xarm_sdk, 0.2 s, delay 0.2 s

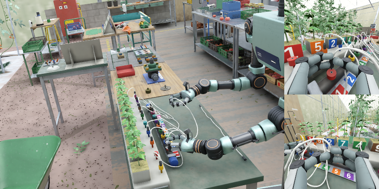R 579 -141 164, 88 45 -14, 45 -89 0, 2, tips 0 -11 129, 12 5 131, -12 9 131. L 653 102 93, 78 -62 -6, -62 -78 -2, 1, tips 0 11 129, 12 -4 131, -12 -10 131. Base. Camera 780 1244 843, -3 -92 -40, -99 8 -12
right.set_servo_cartesian([579.0, -140.6, 164.3, -178.8, -82.0, 25.8])
right.set_gripper_position(12)
right.move_thumb(0.0, -11.4, 129.2)
right.move_index(11.5, 5.5, 131.3)
right.move_middle(-11.5, 9.5, 130.7)
left.set_servo_cartesian([653.3, 102.4, 93.4, -163.2, -86.2, -55.3])
left.set_gripper_position(6)
left.move_thumb(0.0, 11.1, 129.3)
left.move_index(11.5, -3.9, 130.9)
left.move_middle(-11.5, -9.9, 131.1)
base.move(0.0, 0.0, 0.0)

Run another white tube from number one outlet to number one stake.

right.set_servo_cartesian([578.7, -140.7, 164.4, -178.7, -82.0, 25.7])
right.set_gripper_position(0)
right.move_thumb(0.0, 5.8, 117.1)
right.move_index(11.5, -9.7, 121.1)
right.move_middle(-11.5, -5.5, 121.6)
left.set_servo_cartesian([653.2, 102.4, 82.7, -163.4, -85.6, -55.1])
left.set_gripper_position(0)
left.move_thumb(0.0, -5.3, 117.8)
left.move_index(11.5, 10.4, 121.4)
left.move_middle(-11.5, 5.8, 121.8)
base.move(0.1, 0.0, 0.0)
